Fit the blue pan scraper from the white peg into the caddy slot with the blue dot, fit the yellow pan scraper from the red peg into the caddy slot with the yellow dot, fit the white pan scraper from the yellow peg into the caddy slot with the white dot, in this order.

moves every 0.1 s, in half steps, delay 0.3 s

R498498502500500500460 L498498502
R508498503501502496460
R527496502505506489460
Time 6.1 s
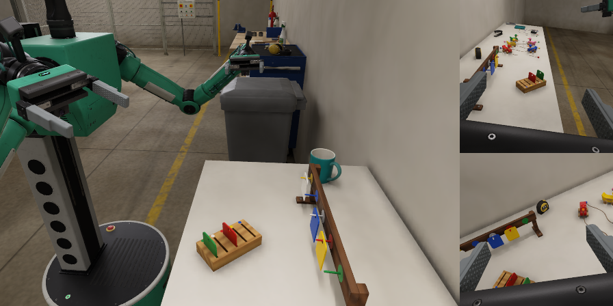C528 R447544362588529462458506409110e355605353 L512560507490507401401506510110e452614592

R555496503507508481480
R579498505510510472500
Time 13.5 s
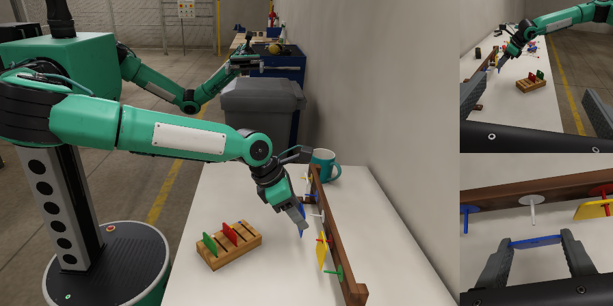C528 R539613382557582500500500400054e422541359 L512560507490507401401506510110e452614593

R451488525502462498500
R449492527500462500500
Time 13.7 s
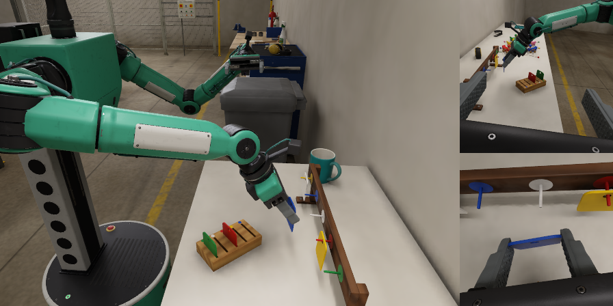C528 R533609384558581507513500401054e415541355 L512560507490507401401506510110e452614593

R446494530500462500500
R446496530502464498500
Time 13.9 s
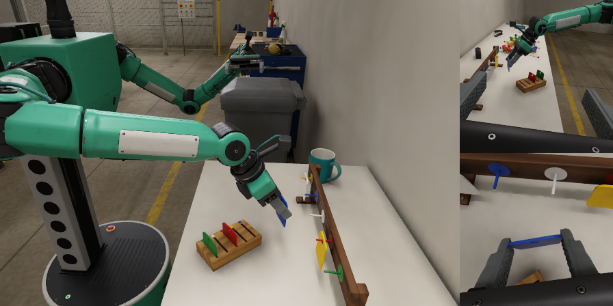C528 R528608386557581516526500404054e410542352 L512560507490507401401506510110e452614593

R449498527502470498500
R459496522500480500500
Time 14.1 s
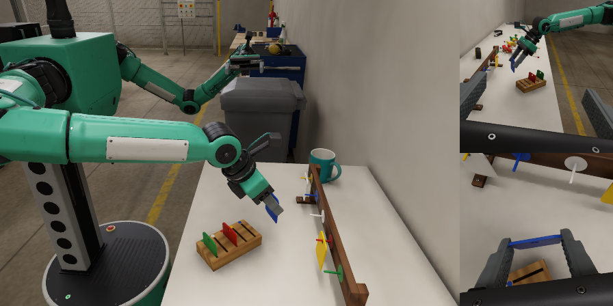C528 R523608388554581523539500408054e405544349 L512560507490507401401506510110e452614593

R476498513500488500500
hold
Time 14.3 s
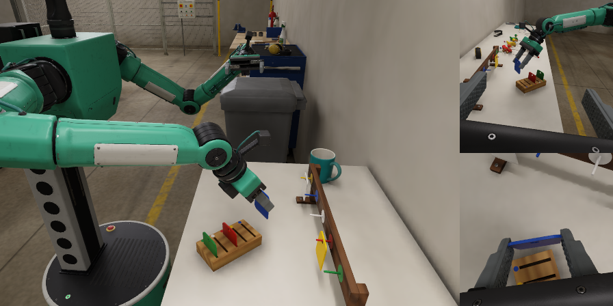C528 R517607391552580531551500414054e401546347 L512560507490507401401506510110e452614593

hold
hold
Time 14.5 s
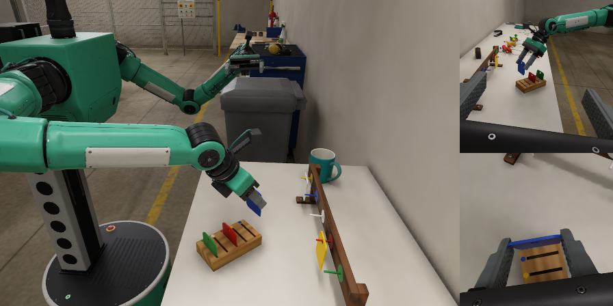C528 R513607393549580534556500417054e398547346 L512560507490507401401506510110e452614593

R494512499e506494503
R490528497e504502501 L496498503
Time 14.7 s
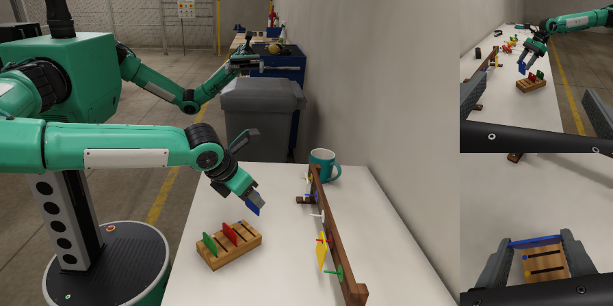C528 R513608393549580534557500418054e397547346 L512560507490507401401506510110e452614593

R489542495500498500500
R489550493
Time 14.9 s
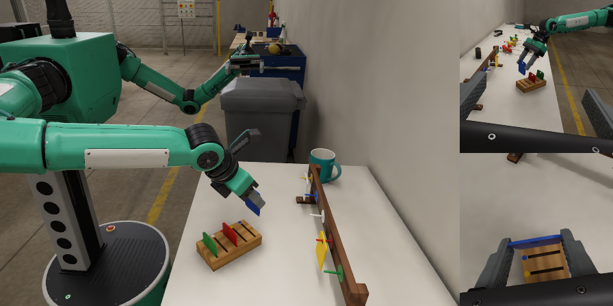C528 R513608393549580534557500418054e397547346 L512560507490507401401506510110e452614593

R493544495500498500500
R496528499
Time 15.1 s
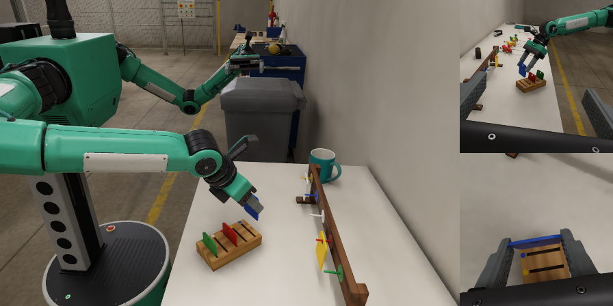C528 R512612393549580534557500418054e397547346 L512560507490507401401506510110e452614593

R498512502
hold
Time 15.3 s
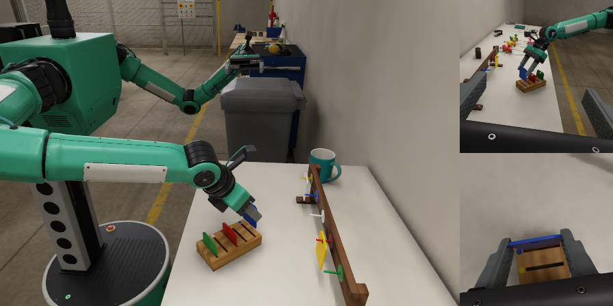C528 R511618392548580535558501419054e397549346 L512560507490507401401506510110e452614593

hold
hold
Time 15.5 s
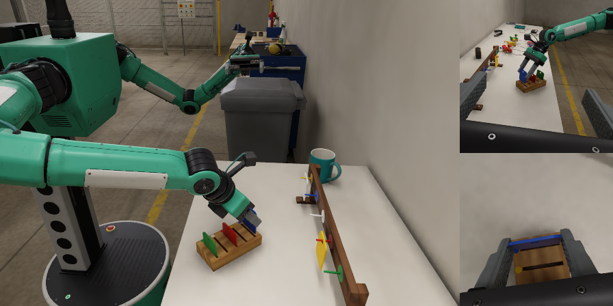C528 R511620391548580535558501419054e397550346 L512560507490507401401506510110e452614593

R496500503
R496504503
R498508502
R498510502
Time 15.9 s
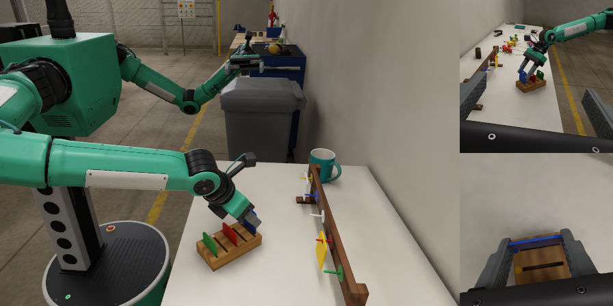C528 R511620392548580535558500419054e398551346 L512560507490507401401506510110e452614593

R498510502
R498510502
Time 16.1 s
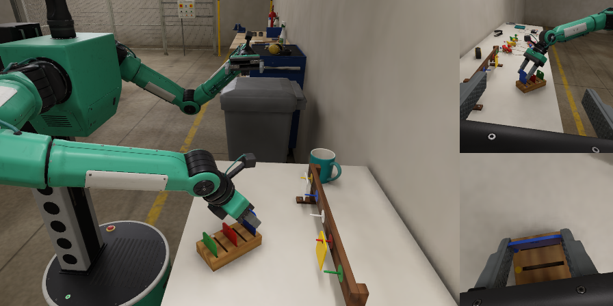C528 R511621392548580535558500419054e398551346 L512560507490507401401506510110e452614593

R498508502
R498508502
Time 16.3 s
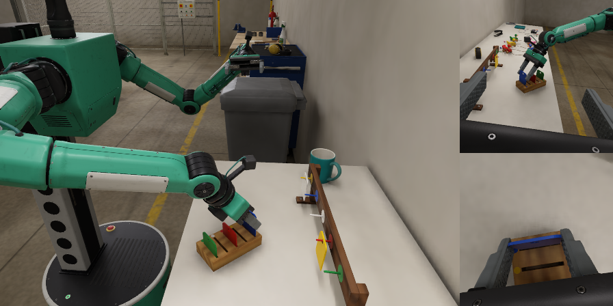C528 R511622392548580535558500419054e398551346 L512560507490507401401506510110e452614593

R498508502
R498508502
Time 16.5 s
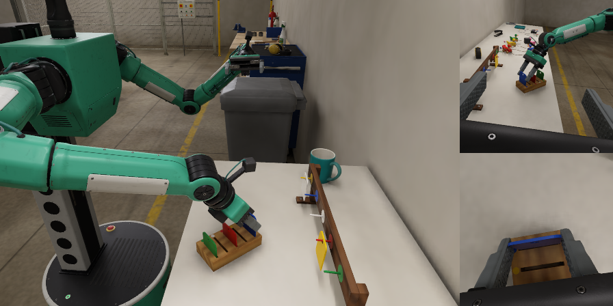C528 R511624392548580535558500419054e398552346 L512560507490507401401506510110e452614593

R496508503
R496510501
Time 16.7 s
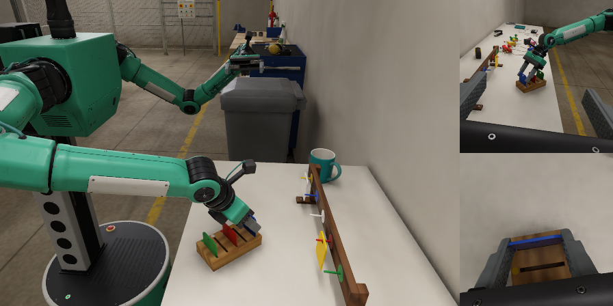C528 R511625392548580535559500419054e399552346 L512560507490507401401506510110e452614593

R498510500
R498508502
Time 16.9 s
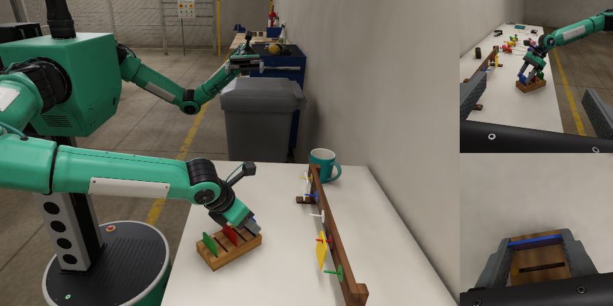C528 R511626392548580535559500419054e399552346 L512560507490507401401506510110e452614593

R498498502
hold
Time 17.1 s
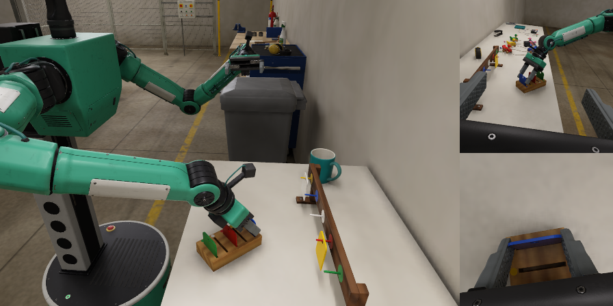C528 R511627392548580535558500419054e399553346 L512560507490507401401506510110e452614593

hold
hold
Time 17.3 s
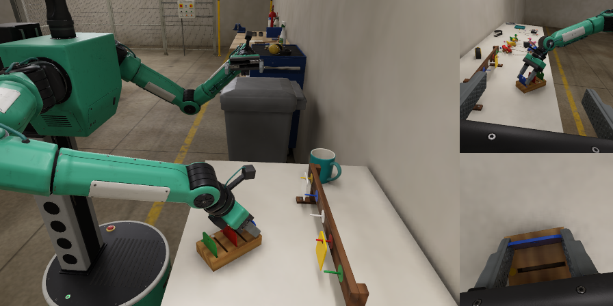C528 R511628392549580536558501419054e399553346 L512560507490507401401506510110e452614593

hold
hold
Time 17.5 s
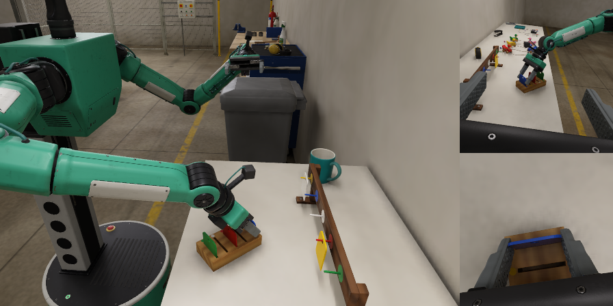C528 R511628392549580535558501419054e399553346 L512560507490507401401506510110e452614593

R498498502500500500513
hold
hold
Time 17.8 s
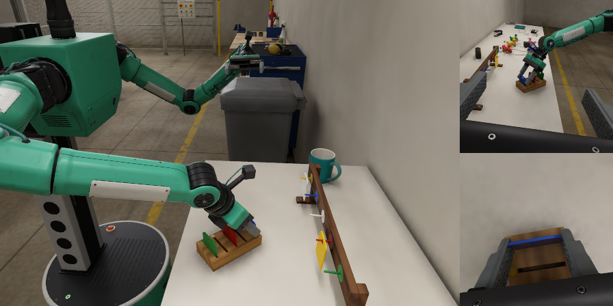C528 R511628392548580535558501419054e399553346 L512560507490507401401506510110e452614593

hold
hold
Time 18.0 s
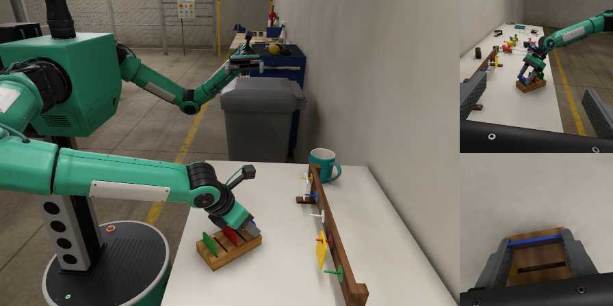C528 R511628392548580536558501419065e399553346 L512560507490507401401506510110e452614593

R498484502
R498464502
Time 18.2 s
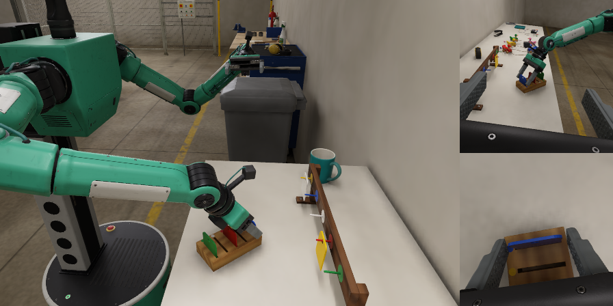C528 R511628392548580536558501419067e399553346 L512560507490507401401506510110e452614593

R500446500500504500500
R503434495500508500500
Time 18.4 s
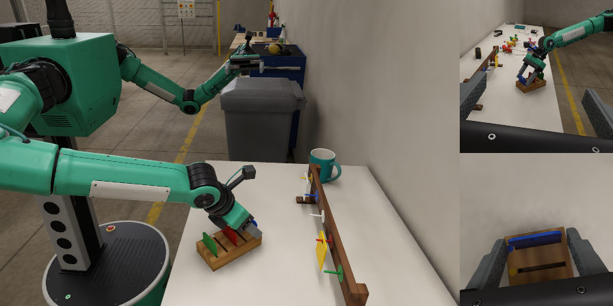C528 R511628392548580536558501419067e399553346 L512560507490507401401506510110e452614593

R516438484500514500500
R530454468498522502500
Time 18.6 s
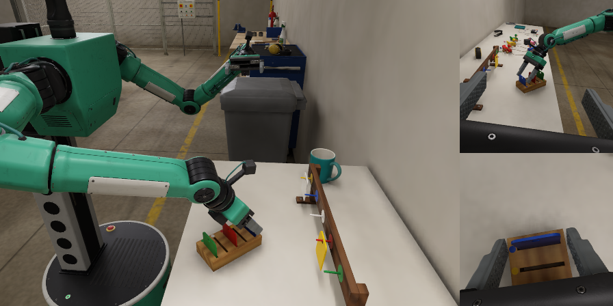C528 R511624391549580535558501419067e398552346 L512560507490507401401506510110e452614593

R542474454498528502500
R547488447498534500500
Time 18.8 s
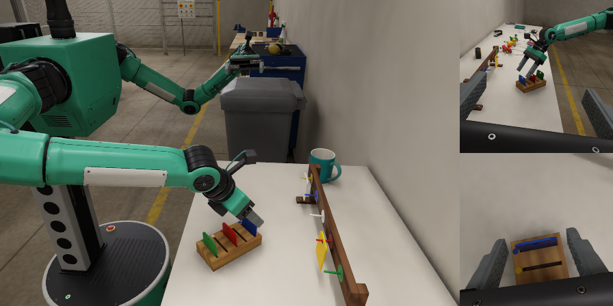C528 R512617391550580534555501417067e397551345 L512560507490507401401506510110e452614593

R547496445500536500500e536486515
R545496447500536502500e541482519
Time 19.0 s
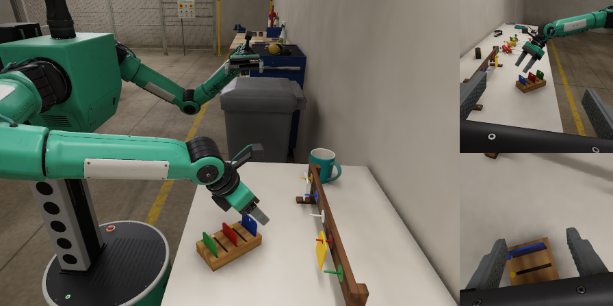C528 R516613386552581529547501412067e398549346 L512560507490507401401506510110e452614593

R545494445498536502500
R545496447498536500500
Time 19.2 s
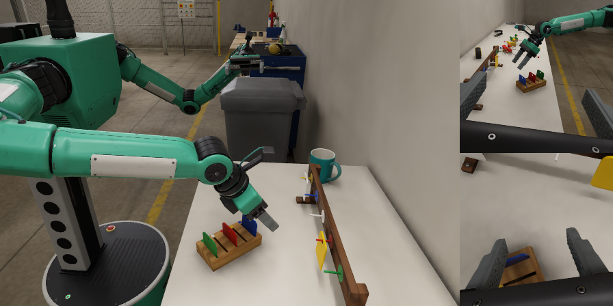C528 R521612380555581522536501407067e400548347 L512560507490507401401506510110e452614593

R549500449498534500500
R556504452498532502500
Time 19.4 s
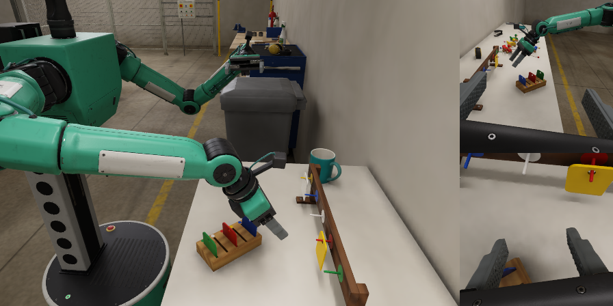C528 R526612374556581515523501403067e404546348 L512560507490507401401506510110e452614593

R558510464498526502500
R554514480498518500500
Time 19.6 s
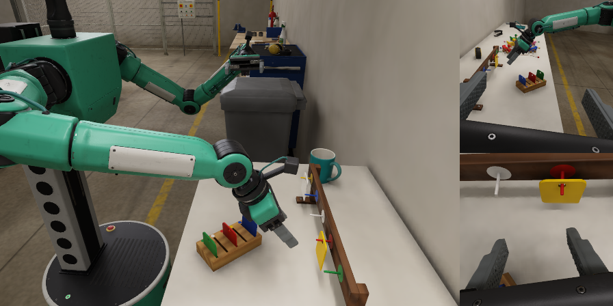C528 R532612368557582507510501401067e408545350 L512560507490507401401506510110e452614593

R541514492
R528510498498504498500
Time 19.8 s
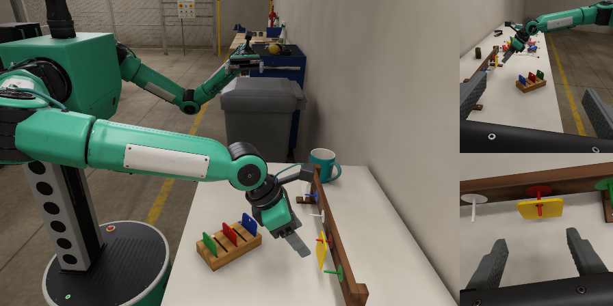C528 R538613363557582500499501400067e414545354 L512560507490507401401506510110e452614593

R514504500
R504500501
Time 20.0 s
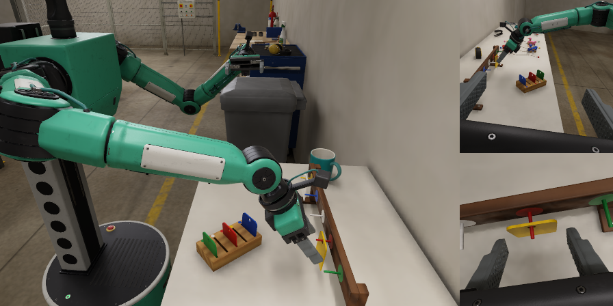C528 R544615361557582497494501400067e420546357 L512560507490507401401506510110e452614593

hold
hold
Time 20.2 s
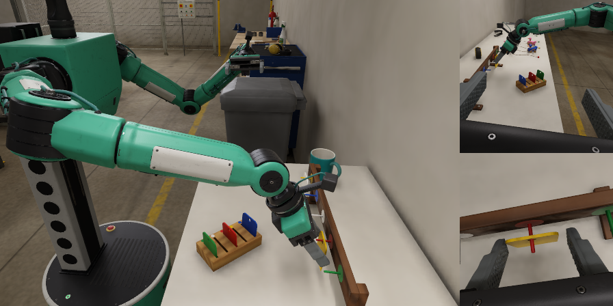C528 R547616361557582496493500400067e423547359 L512560507490507401401506510110e452614593

R499496504
R499496506
R501494508
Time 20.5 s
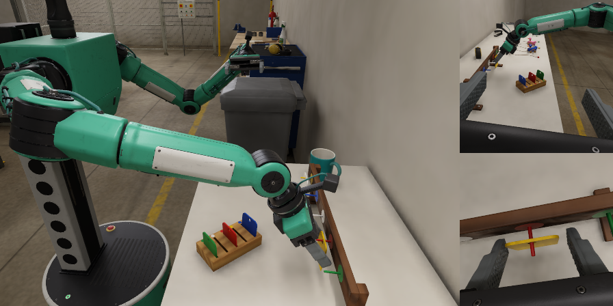C528 R547616361557582496493500400067e424547360 L512560507490507401401506510110e452614593

hold
hold
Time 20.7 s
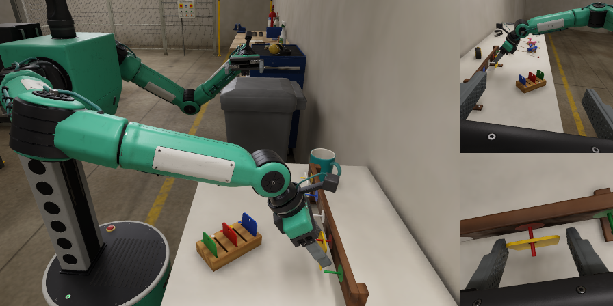C528 R547616361557582496493500400067e424547360 L512560507490507401401506510110e452614593

hold
R496498503500500500482
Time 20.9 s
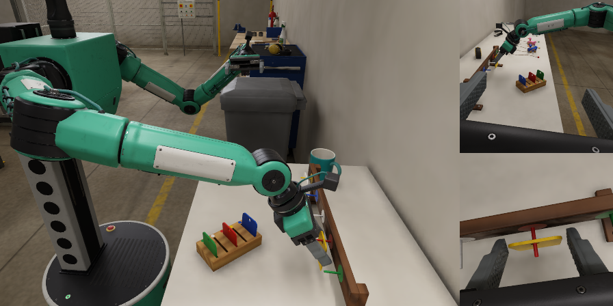C528 R548616362557582496493500400067e425547360 L512560507490507401401506510110e452614593

hold
hold
hold
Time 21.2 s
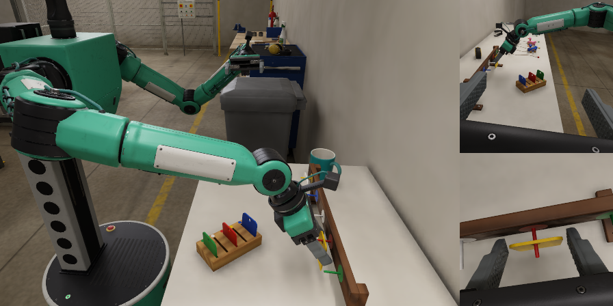C528 R548616362557582496493500400067e425547360 L512560507490507401401506510110e452614593

R492494503
R482492502500500500493
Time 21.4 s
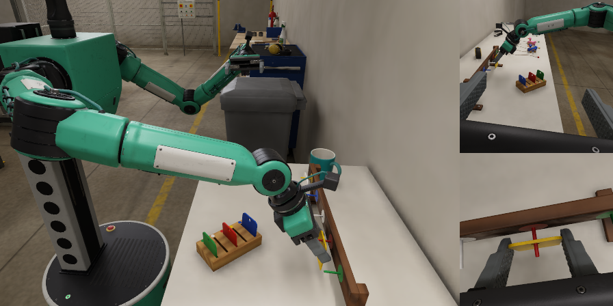C528 R547616362557582496493500400054e425547360 L512560507490507401401506510110e452614593

R466488505500498500504
R452482507500494500500
R445472514500486500500e456484474
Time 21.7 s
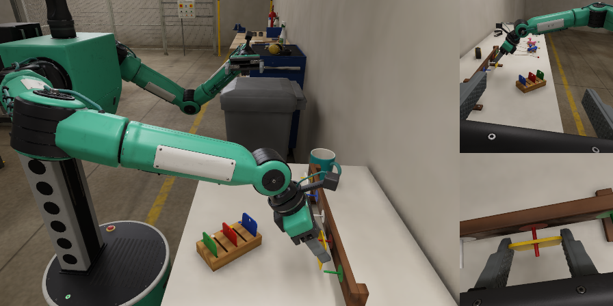C528 R547616362557582496493500400054e424547360 L512560507490507401401506510110e452614593

R439468525502476498500
R438468535502470498500
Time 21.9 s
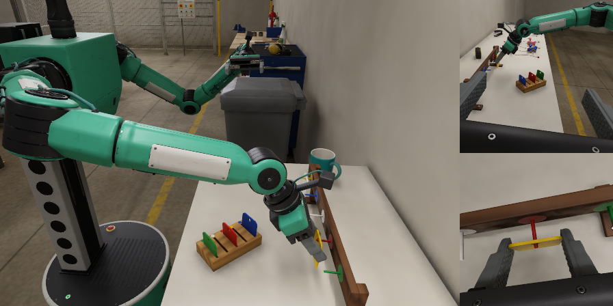C528 R544615362557582496493500400054e421546358 L512560507490507401401506510110e452614593

R443476540502466498500
R450486545500464500500
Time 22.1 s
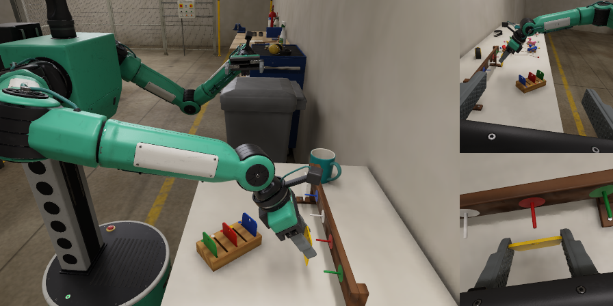C528 R538613363557582498497500400054e416544355 L512560507490507401401506510110e452614593

R452492549500464498500
R453494551502466498500
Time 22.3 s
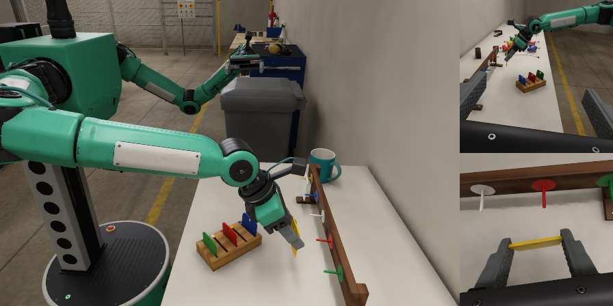C528 R532610366558581505508500400054e409544351 L512560507490507401401506510110e452614593

R451496553502466498500
R451498553502466498500
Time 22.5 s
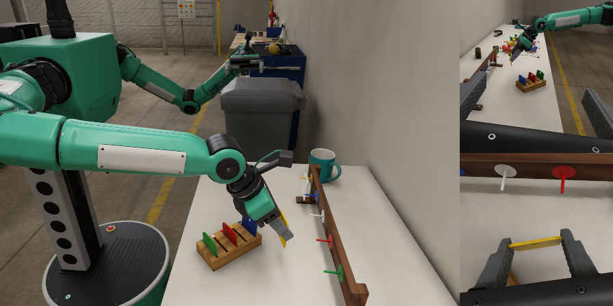C528 R526608371557581512521500402054e404545348 L512560507490507401401506510110e452614593

R449498555502466498500
R453498551502470500500
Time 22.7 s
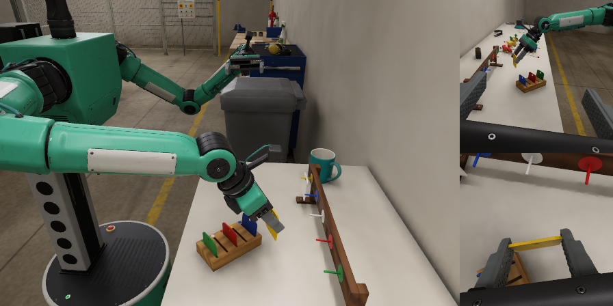C528 R522608376556580520533500406054e400546347 L512560507490507401401506510110e452614593

R463496539500480500500
R475498526500490500500
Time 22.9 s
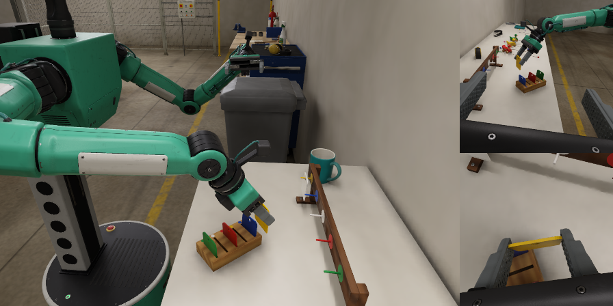C528 R516608381554580527545500411054e396548345 L512560507490507401401506510110e452614593

R488498512500496500500
hold
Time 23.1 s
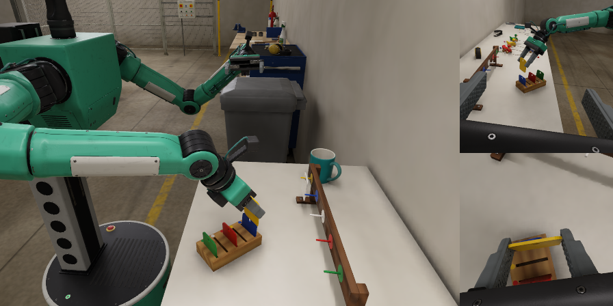C528 R511608386551579533555500416054e393549344 L512560507490507401401506510110e452614593

hold
hold
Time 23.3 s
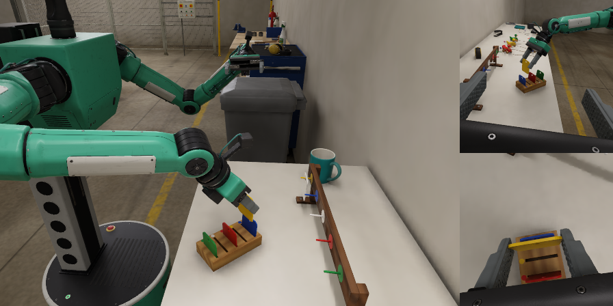C528 R508608389550579535558500419054e392549344 L512560507490507401401506510110e452614593

hold
R494510499
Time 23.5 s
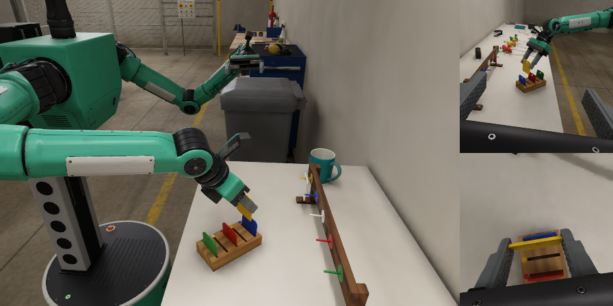C528 R508608389549580536559500419054e392549344 L512560507490507401401506510110e452614593

R489526495e500502500
R485544494e500502500
R487548496e502510500
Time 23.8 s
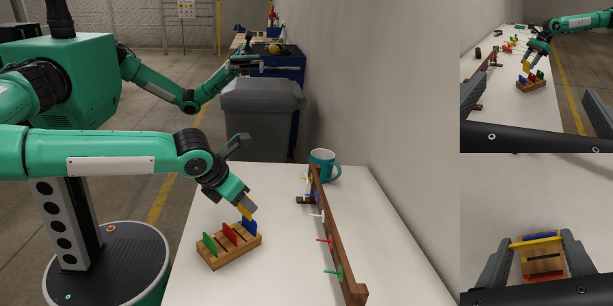C528 R508608389549580536559500419054e392549344 L512560507490507401401506510110e452614593

R492542497e506512501
R496528499
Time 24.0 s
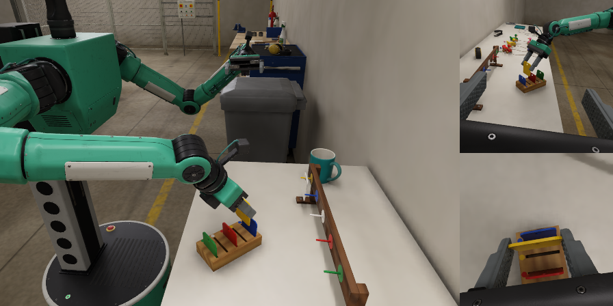C528 R507612389549579536558500419054e391550344 L512560507490507401401506510110e452614593

R498512502
hold
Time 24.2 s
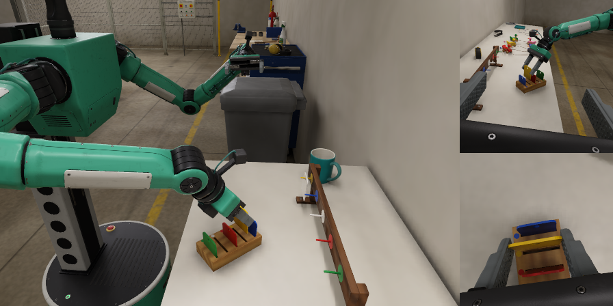C528 R506618388549580536559500419054e391551344 L512560507490507401401506510110e452614593

hold
hold
